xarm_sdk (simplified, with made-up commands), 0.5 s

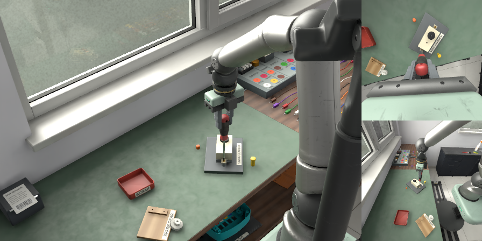R 453 -115 193, 2 0 -100, -21 -98 0, 28. Base. Camera -283 645 1026, 62 -49 -61, -66 -75 -6
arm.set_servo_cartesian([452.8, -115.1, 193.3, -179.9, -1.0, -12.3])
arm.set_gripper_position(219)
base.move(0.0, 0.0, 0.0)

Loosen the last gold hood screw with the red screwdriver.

arm.set_servo_cartesian([452.5, -113.8, 190.4, -180.0, -1.1, 51.4])
arm.set_gripper_position(147)
